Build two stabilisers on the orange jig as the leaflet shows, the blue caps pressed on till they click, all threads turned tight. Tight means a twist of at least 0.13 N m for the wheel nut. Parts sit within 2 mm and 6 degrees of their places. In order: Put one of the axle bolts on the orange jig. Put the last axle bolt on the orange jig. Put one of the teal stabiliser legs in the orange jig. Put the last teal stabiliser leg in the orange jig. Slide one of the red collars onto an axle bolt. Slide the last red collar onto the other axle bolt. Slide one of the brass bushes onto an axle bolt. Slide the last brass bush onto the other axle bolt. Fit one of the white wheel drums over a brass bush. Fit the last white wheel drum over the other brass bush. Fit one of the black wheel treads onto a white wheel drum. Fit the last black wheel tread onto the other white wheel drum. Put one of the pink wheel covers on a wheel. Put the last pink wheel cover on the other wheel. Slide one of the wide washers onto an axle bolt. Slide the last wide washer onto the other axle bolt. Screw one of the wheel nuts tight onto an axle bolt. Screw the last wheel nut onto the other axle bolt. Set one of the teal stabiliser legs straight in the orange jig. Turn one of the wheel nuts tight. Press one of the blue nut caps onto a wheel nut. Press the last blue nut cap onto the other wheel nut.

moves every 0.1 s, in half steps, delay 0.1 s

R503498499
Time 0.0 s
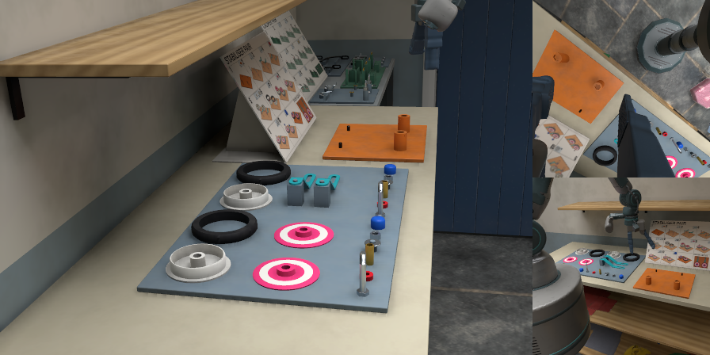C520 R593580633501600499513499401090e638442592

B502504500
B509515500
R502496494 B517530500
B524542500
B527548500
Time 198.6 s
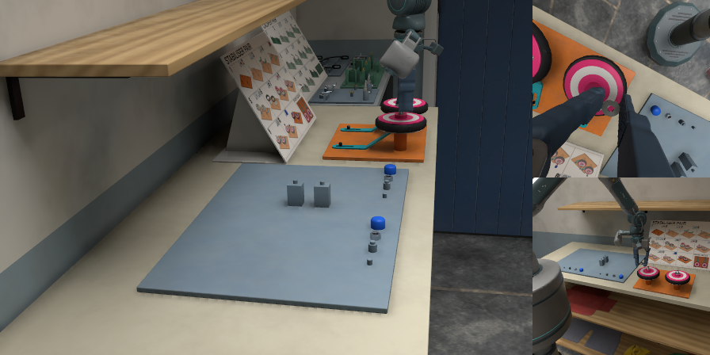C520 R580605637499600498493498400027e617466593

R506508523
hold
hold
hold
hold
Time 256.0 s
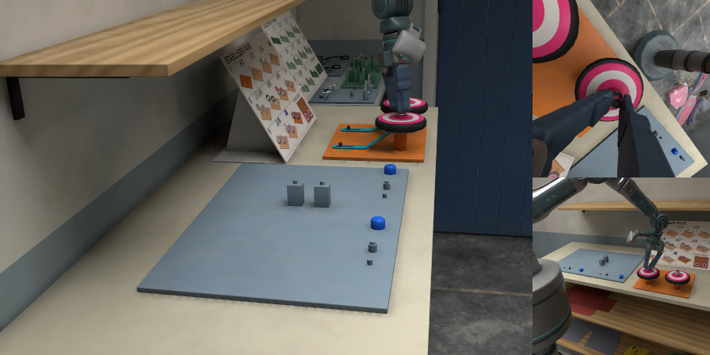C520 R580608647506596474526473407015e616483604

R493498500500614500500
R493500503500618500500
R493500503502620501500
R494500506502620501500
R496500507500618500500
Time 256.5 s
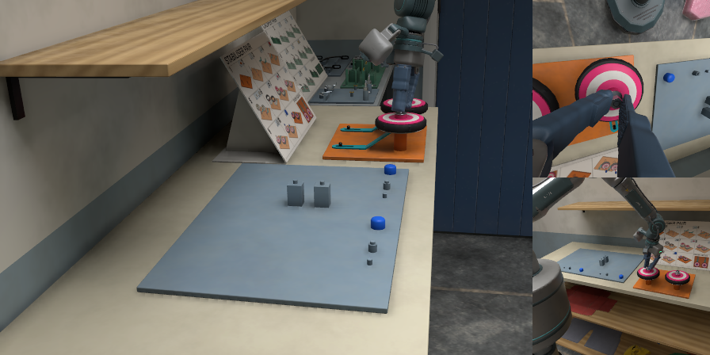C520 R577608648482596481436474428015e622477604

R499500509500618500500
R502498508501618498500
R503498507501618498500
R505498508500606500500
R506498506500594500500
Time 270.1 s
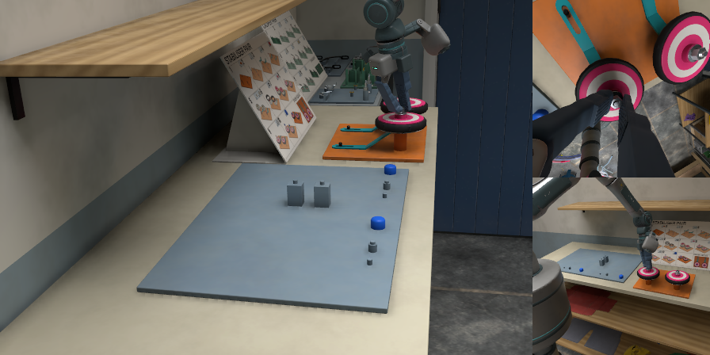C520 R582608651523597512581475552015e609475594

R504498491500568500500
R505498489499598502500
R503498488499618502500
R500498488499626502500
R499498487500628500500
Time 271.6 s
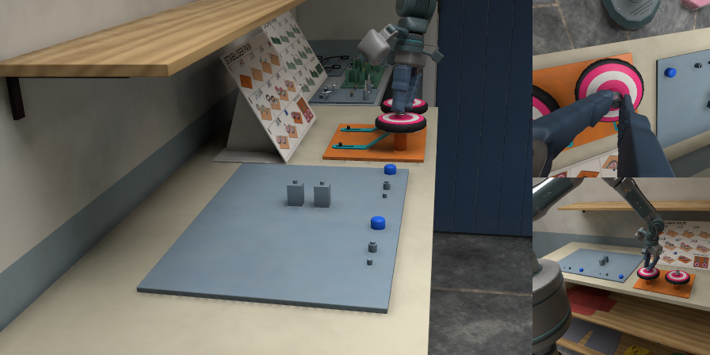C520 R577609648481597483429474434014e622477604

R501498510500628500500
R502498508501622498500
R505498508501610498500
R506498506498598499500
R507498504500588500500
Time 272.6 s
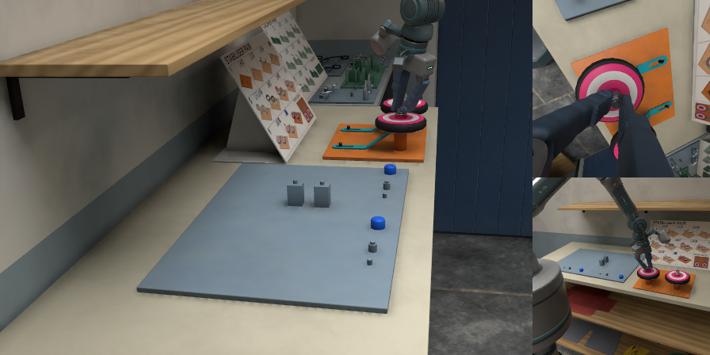C520 R578609652486597520442475578014e619467595

R507498500500568500500
R507498500499566502500
R506498499499558502500
R506498499500542500500
R504498498
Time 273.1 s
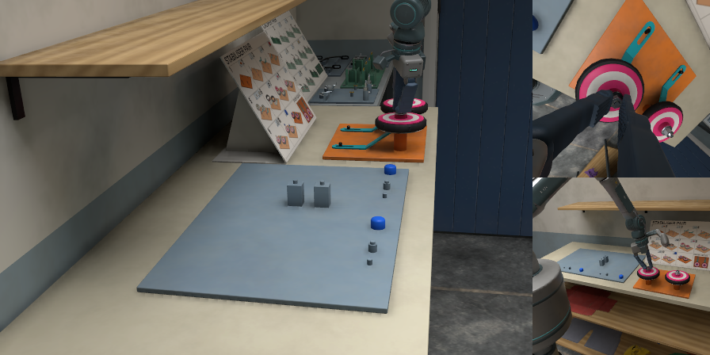C520 R579609653497597525487475596014e615468593

hold
hold
R502498497500502500510
hold
hold
hold
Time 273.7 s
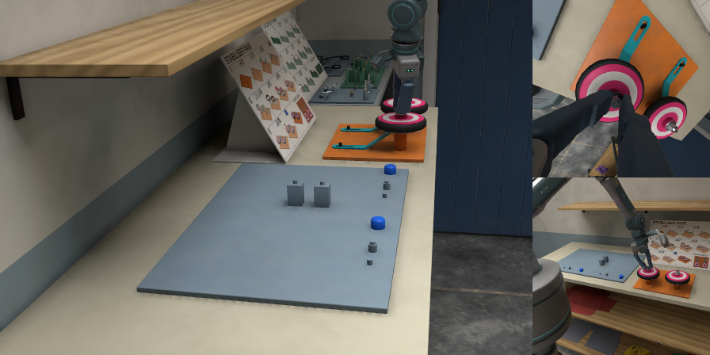C520 R580609652500597525496475597022e614469592

hold
hold
R500496500499486502500
R499496502499458502500
R496496502500436500500
R496498500502430501500
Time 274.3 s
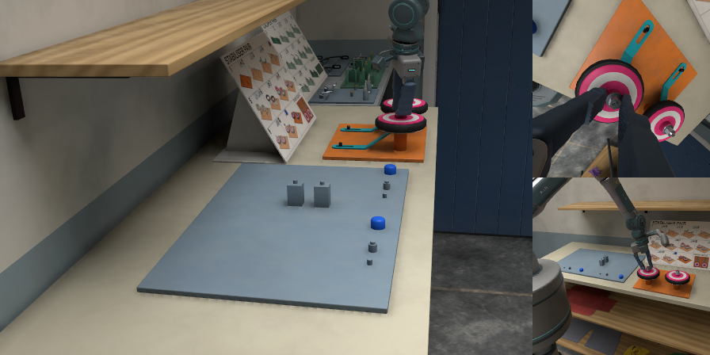C520 R579609653497597524484476596025e615468593

R495498497502430501500
R497498493500430500500
R497496493500430500500
R497498493500428500500
R497498493500428500500
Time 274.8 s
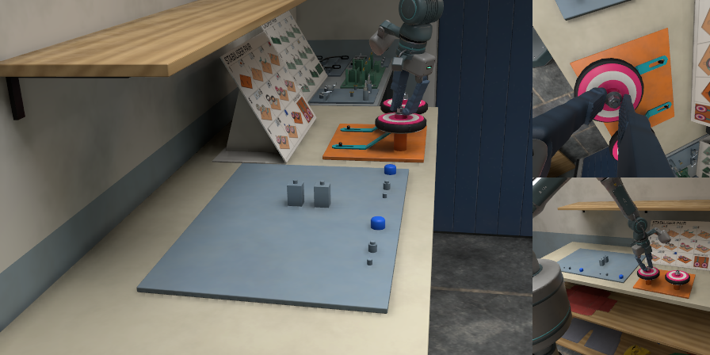C520 R578609652484597518433476570025e619468595

R498498492500424500500
R498496489499412502500
R499496487499396502500
R501498487500384500500
R504498486502376501500
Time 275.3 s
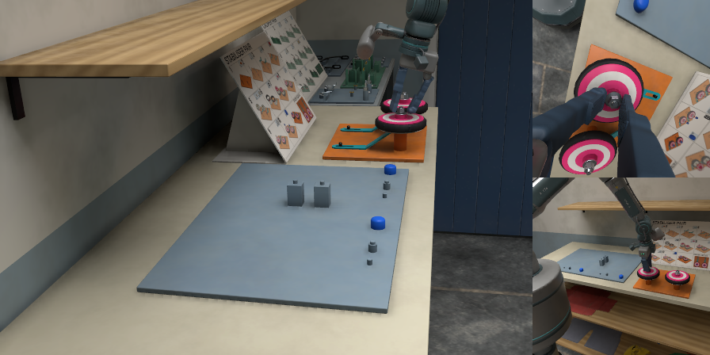C520 R576609650475597502403475508025e623470599

R507498485499372502500
R510496485499372502500
R513498487500372500500
R514498490500372500500
R516496494498372499500
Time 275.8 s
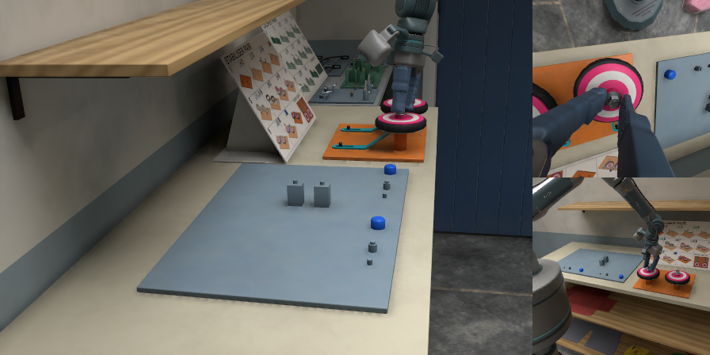C520 R577609647483597480440474424025e621477604

R517496496498374499500
R516496498500374500500
R516498501500374500500
R513496506501372498500
R512498508501372498500
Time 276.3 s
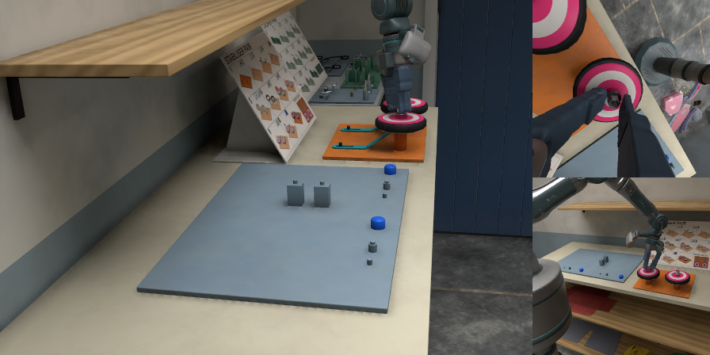C520 R581609647512596476550474418025e614483603

R508498510500372500500
R507498512500374500500
R504496512500380500500
R501496510502388501500
R498496506502410501500
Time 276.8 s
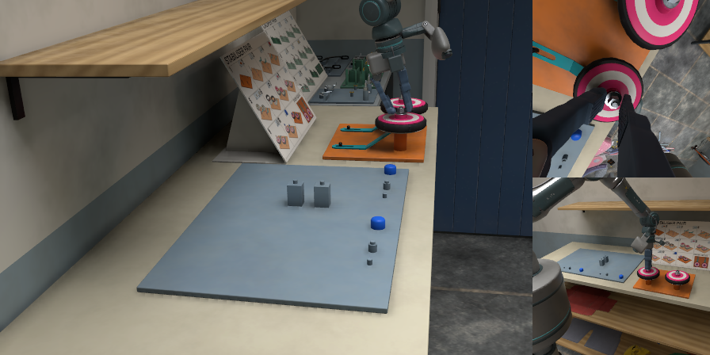C520 R583609650525597496597474498025e610480597

R496496502502436501475
R497498501501466498500
hold
R501498498
hold
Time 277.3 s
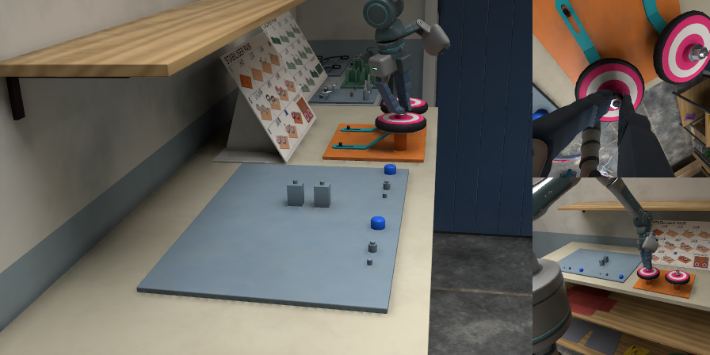C520 R582609651523597511581474553015e609476594

R502498497501524503500
R503498492501554503500
R504498491500588500500
R503498488500612500500
R501498487500624500500
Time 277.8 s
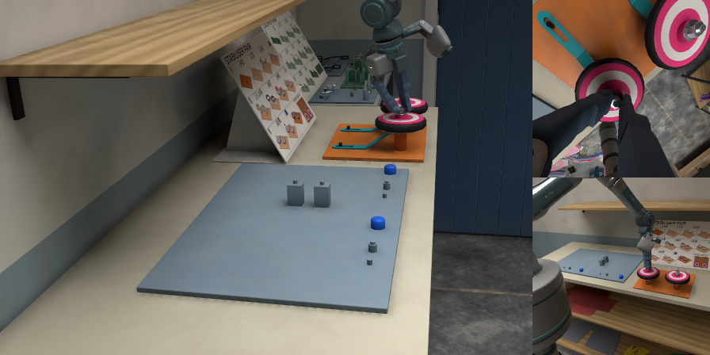C520 R582609650526596504594474523015e609478596

R499498487501628503500
R498498489501628503500
R497498491502628501500
R494498494500628500500
R493498496502628501500
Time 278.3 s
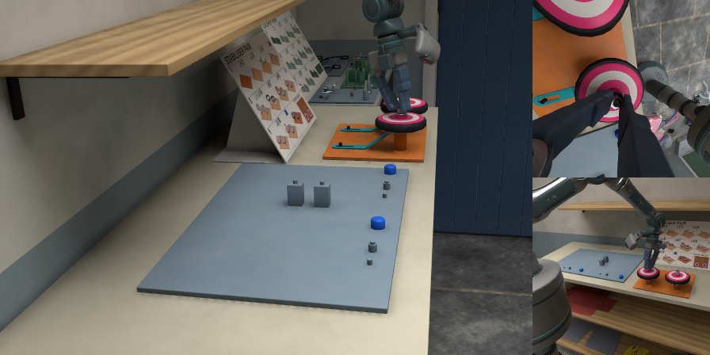C520 R581609648518596481571473435015e613484602

R492498497502628501500
R491498499502626501500
R492498502502626501500
R492498505502628501500
R496498507502628501500
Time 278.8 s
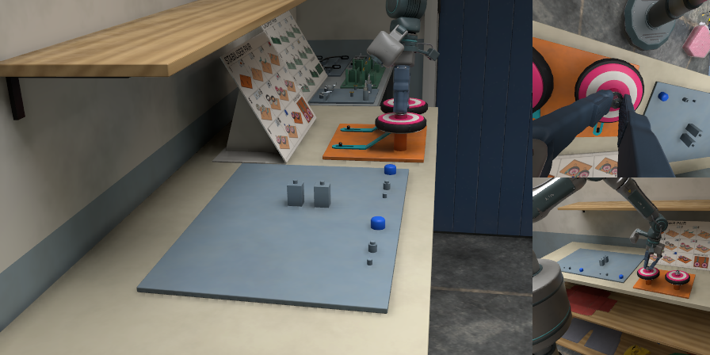C520 R578609647490596476463474411015e620479605

R497498508500628500500
R499498509500626500500
R502498508500626500500
R503498507501616498500
R506498506500602500500
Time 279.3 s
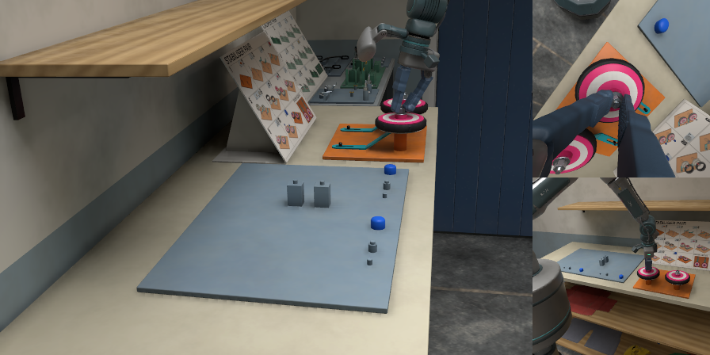C520 R577609650474597498404474494014e623471600

R504498505500592500500
R505498503500582500500
R505498503500574500500
R505498503500568500500
R506498502500568500500
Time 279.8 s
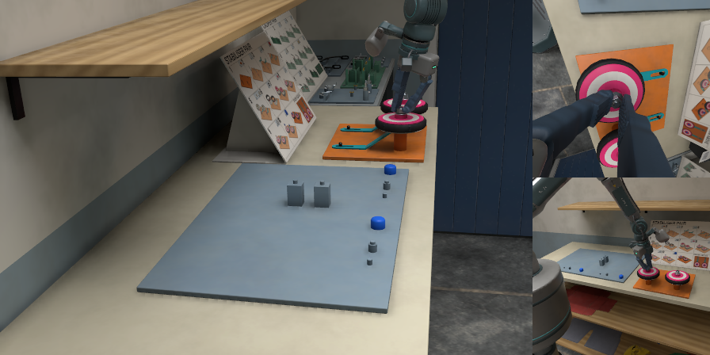C520 R578609652482597517427475563014e620468596

R506498502500568500500
R507498500500568500500
R507498500500568500500
R507498500500560500500
R507498500500550500500
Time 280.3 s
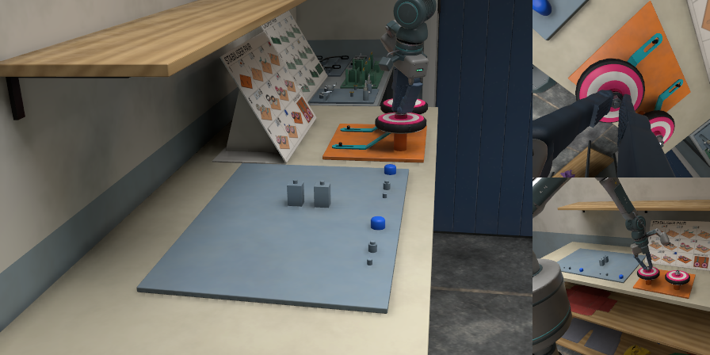C520 R579609652494597524473475593014e616468593

R504498500500530500500
R503498499
hold
hold
R504504498
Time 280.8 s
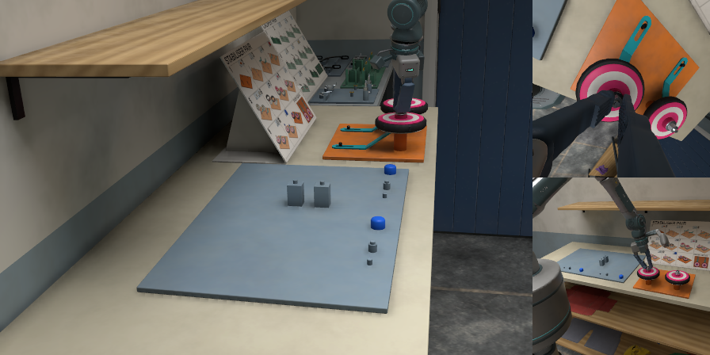C520 R579608652500597525496475597006e615468592

hold
hold
hold
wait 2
R501496498500500500524
hold
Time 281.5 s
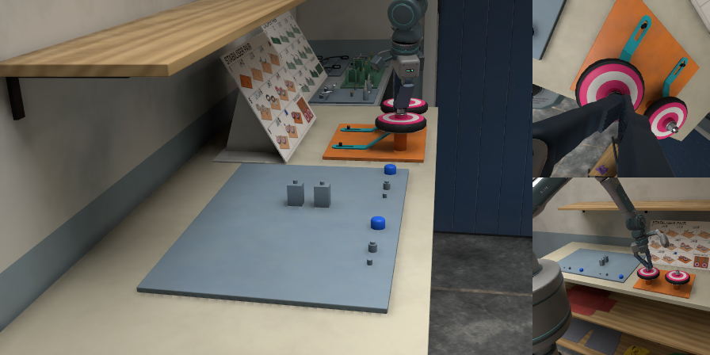C520 R580609652500597525495475597000e614469593

hold
hold
hold
hold
R504522500500484500500
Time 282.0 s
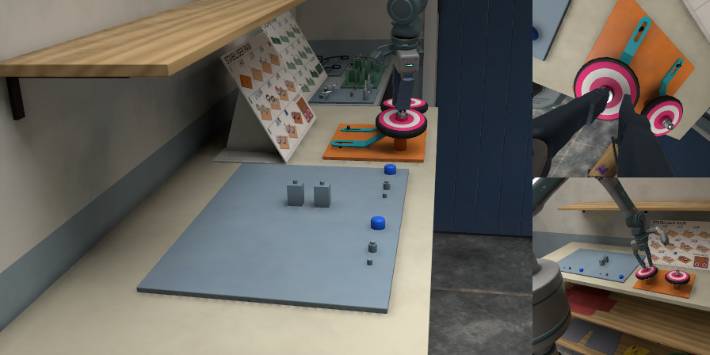C520 R579606652500597524495476597021e615467592

R502522501502456501500
R502522501503436499500
R502522501503428499500
R501524498503428499500
R502524497504430500500
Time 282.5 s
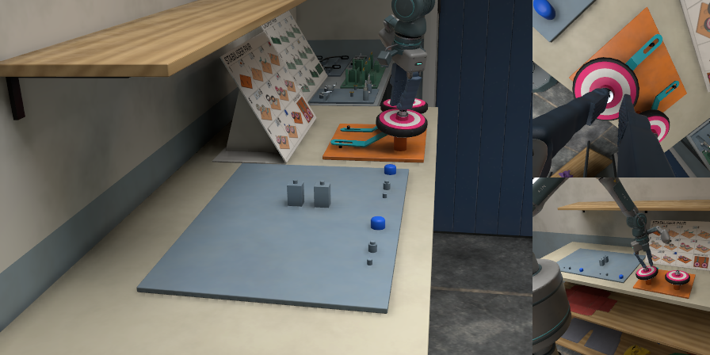C520 R578606653492597522466477591021e617467593

R502522494503430502500
R502522494503428502500
R500522493503428502500
R499524490502424501500
R499524487501408503500
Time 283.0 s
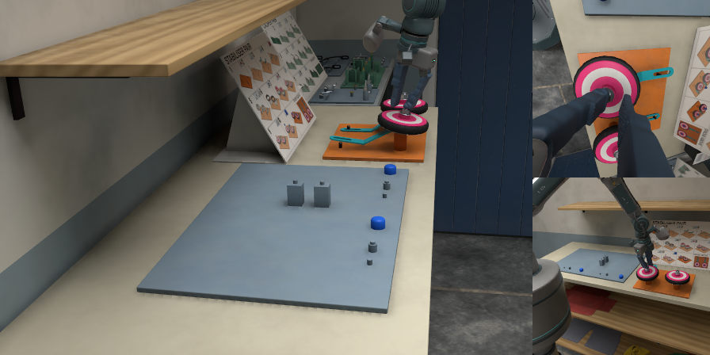C520 R577606652480597513417476551021e621467596

R497522486501394503500
R498522484500382504500
R500522481500374504500
R505522482498370503500
R508522484498370503500
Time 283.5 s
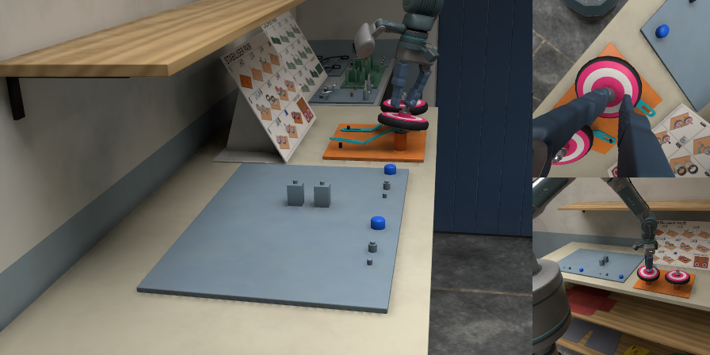C520 R577606649478597492409477466021e623472601

R511522483495370504500
R512522482495370504500
R513522484494370501500
R513520487494372501500
R514520490494372498500
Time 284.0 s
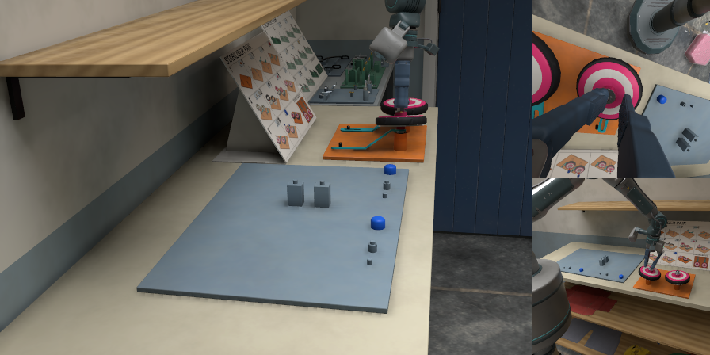C520 R579606648497597477490477403022e619479603

R513520491494370498500
R509520497494368498500
R511510505495370497500
R511494509498372499500
R509494508500374500500
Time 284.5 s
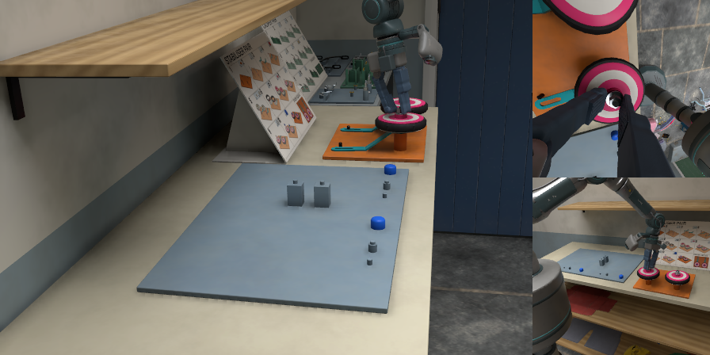C520 R582609648521596484582474449024e611483601

R505494510500378500500
R501498510500388500500
R497498508502412501500
R498498503502440501476
R497496501502468501500
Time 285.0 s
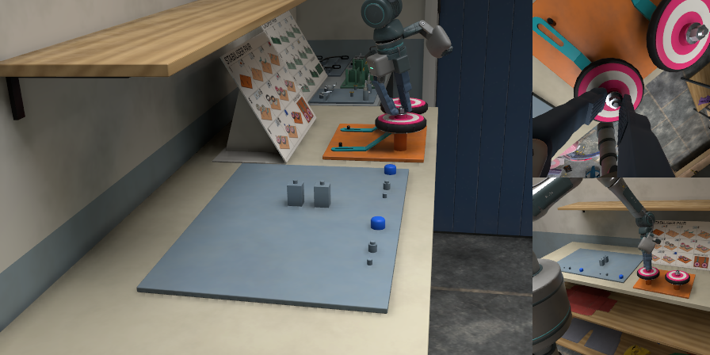C520 R582609651524597508588475541024e609477595

hold
hold
hold
hold
R502498497500504500500
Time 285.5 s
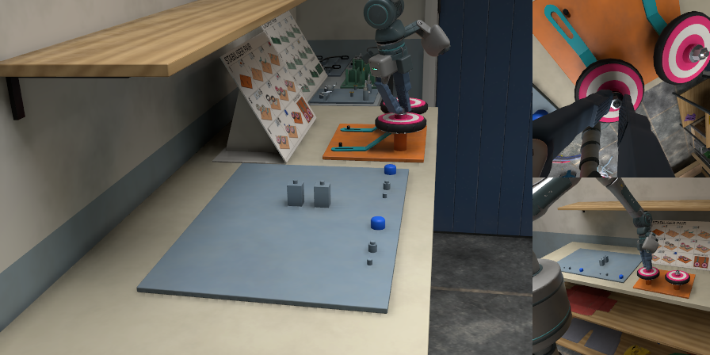C520 R582609651523597512581475552015e609476594

R503498495500526500500
R504498493500556500500
R504498491499588502500
R503498488499608502500
R501498487500620500500
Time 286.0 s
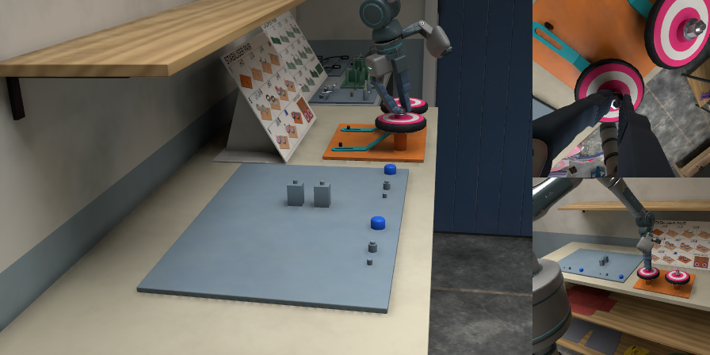C520 R582609650526596504594474522015e609479596

R500498488500622500500
R498498489500622500500
R497498491501622503500
R495498492502624501500
R493498496502624501500
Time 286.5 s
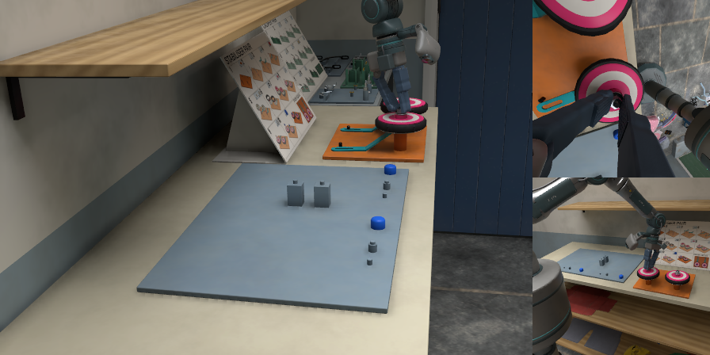C520 R581609648517596479565473429014e612484602

R491498496502622501500
R491498499502622501500
R492498502502622501500
R492500505502624501500
R494500506502624501500
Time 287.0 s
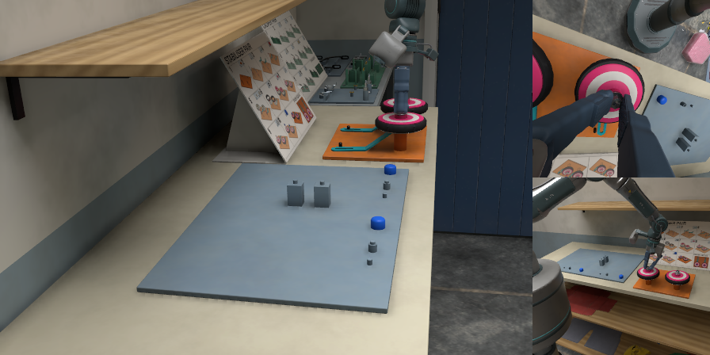C520 R578609647491596475469474409014e620480605

R496500507500622500500
R499498509500622500500
R502498508501622498500
R503498507501616498500
R505498508500610500500
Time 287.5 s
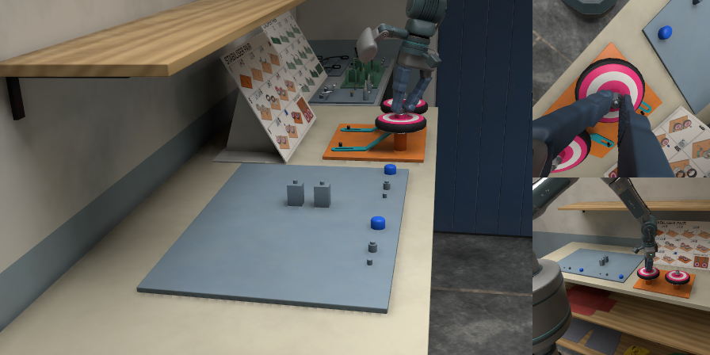C520 R577609650474597496405474484014e623472601

R506498506500600500500
R506498506498588499500
R505498503498578499500
R506498502500572500500
R506498502500568500500
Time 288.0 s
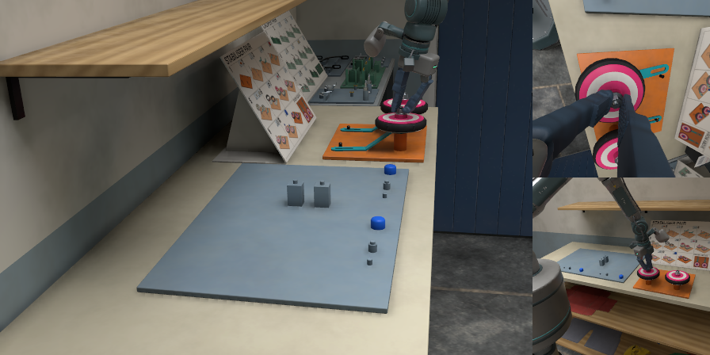C520 R578609652481597515424475560014e621468596

R506498502500558500500
R504498500500544500500
R501498498500498500500
R501498498
hold
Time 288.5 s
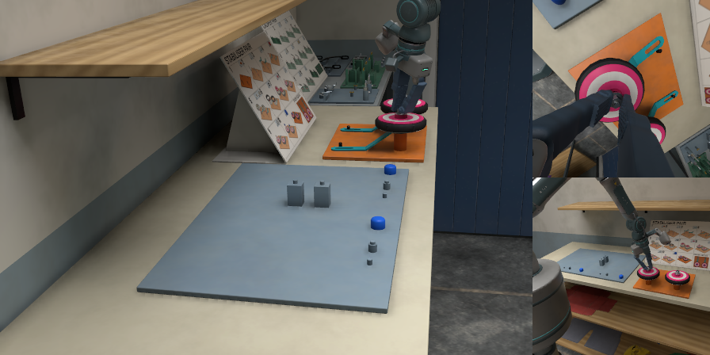C520 R578609652488597522449475583014e618468594

hold
hold
R501498498500500500500
hold
hold
hold
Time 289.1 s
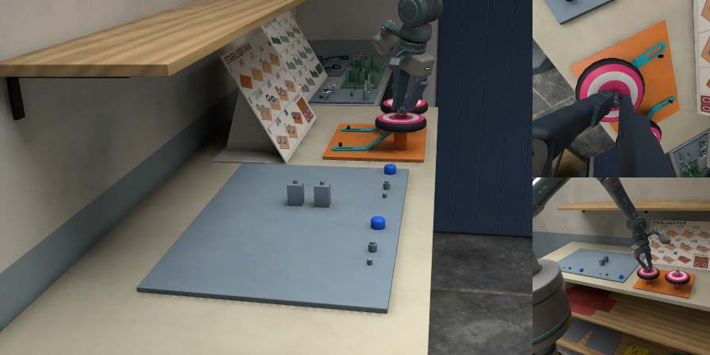C520 R578609652487597521445475580013e618467594

hold
R501496498500500500500
hold
hold
hold
R501496498500500500511
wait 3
R503500499
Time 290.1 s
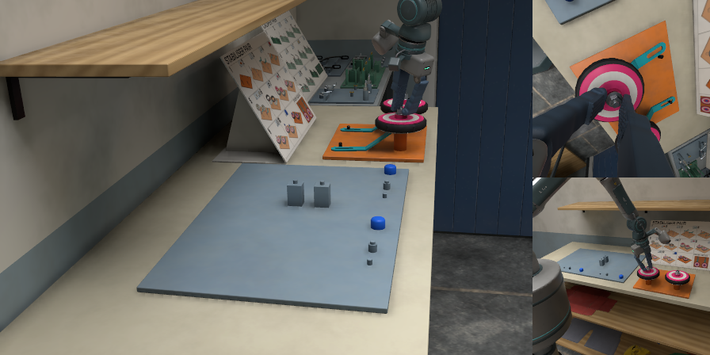C520 R578609652487597521444476579024e618467594

R503502499500502500500
R502504501500504500500
R503502499
hold
hold
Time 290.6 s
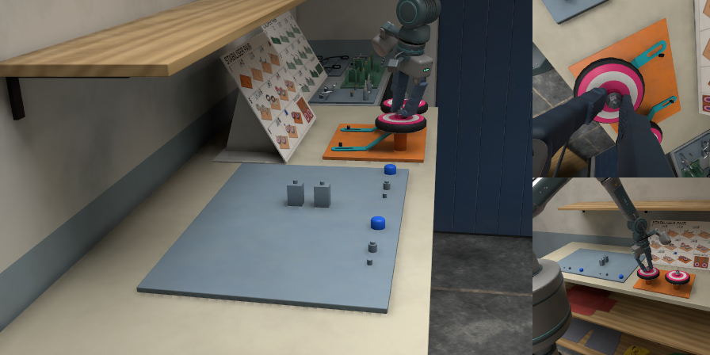C520 R578610652488597521446476580024e618468595

R502498497500500500476
hold
hold
hold
hold
hold
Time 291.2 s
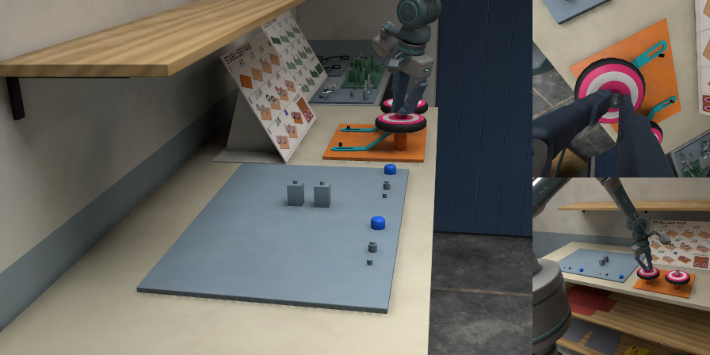C520 R578610652488597521446476580016e618468595

hold
hold
R501498498499486502500
R499498497499470502500
R498498496500452500500
R499498494500440500500
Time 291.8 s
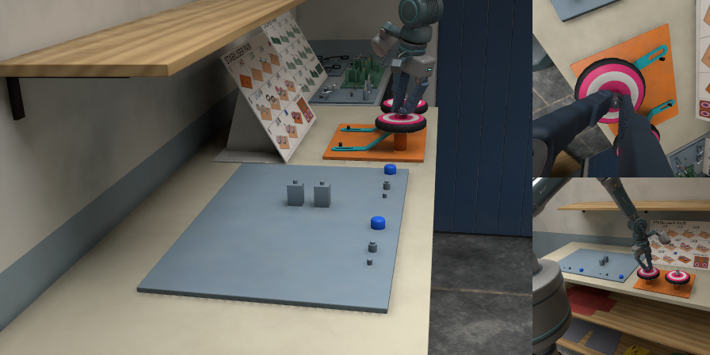C520 R578610652486597520441476577015e619468595

R497498493500432500500
R498498492500426500500
R499498490500412500500
R500498488500400500500
R502500489499390502500
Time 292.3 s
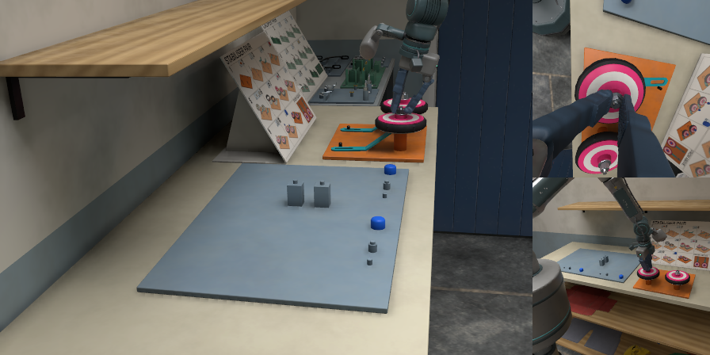C520 R577610651477597509410475535015e622469598

R503500488499384502500
R506500487500380500500
R508500488500380500500
R511500490500380500500
R513500491500380500500
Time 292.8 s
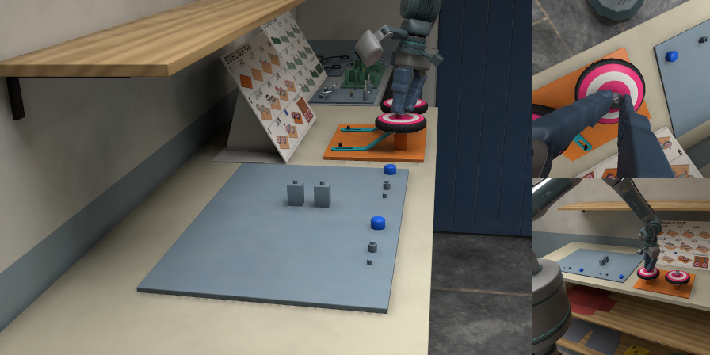C520 R577610648481597483427474437015e622476604

R513498494500380500500
R515498495500380500500
R514498497500386500500
R513498499500396500500
R510498499501420498500
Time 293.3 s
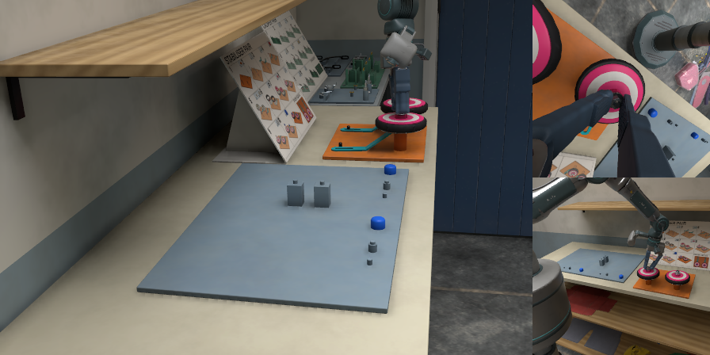C520 R580609647503596473516473405015e616483605

R507498500501446498500
R506498499500472500500
hold
hold
hold
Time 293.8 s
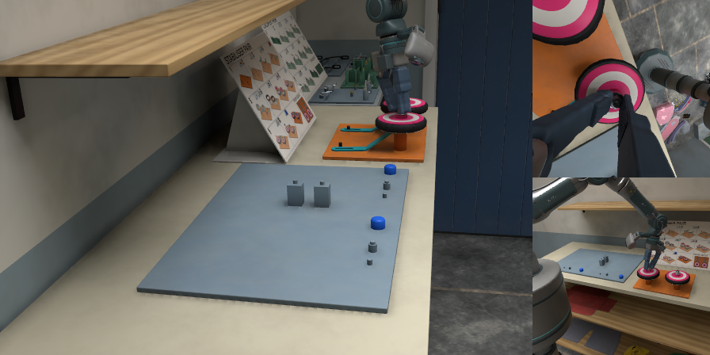C520 R581609648514596477554473420015e613484603

R503498499500500500511
hold
hold
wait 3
R502492497
R504480493
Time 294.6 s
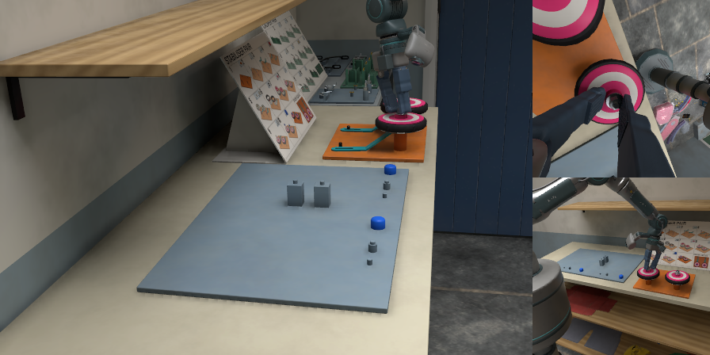C520 R581610648514596477554473420026e613484603

R500472496503512502500
R494472498508534505500
R488480504513554506509
R484488506515566507500
R481494507516572505500
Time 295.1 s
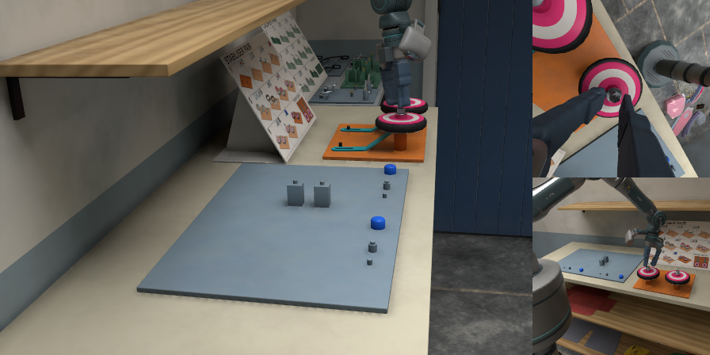C520 R580605648508598480538478410026e616479601

R483496508517574504500
R484496506517574499500
R484496506517572496500
R484498506515572495500
R484498506511574498500
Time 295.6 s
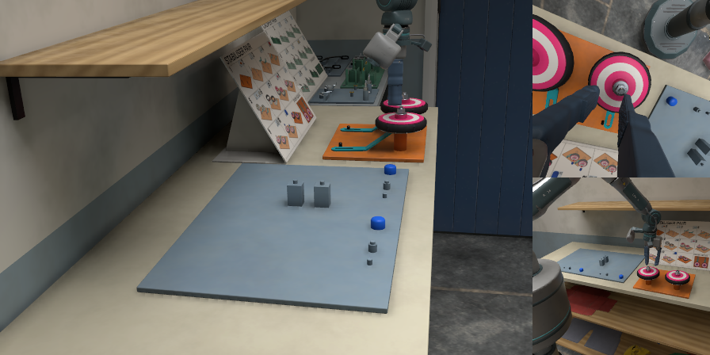C520 R575605650499600493476493403035e616474598

R487498506507576497500
R486496503503576499500
R485498505500574500500
R485498505502574501500
R485498505500574500500
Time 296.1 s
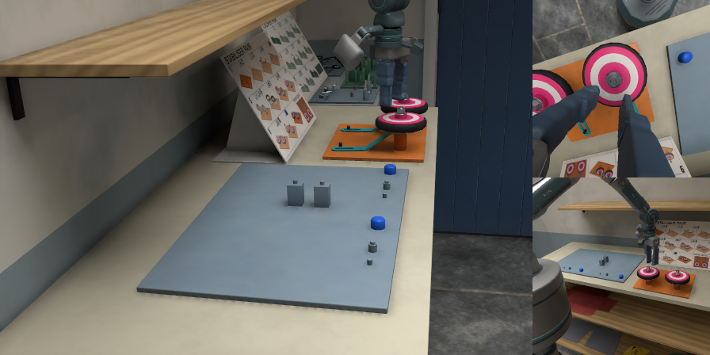C520 R571605651499600499422499437035e613474597

R484498502500574500500
R484498502500576500500
R486498503502576501500
R485498505502574501500
R485498505502574501500
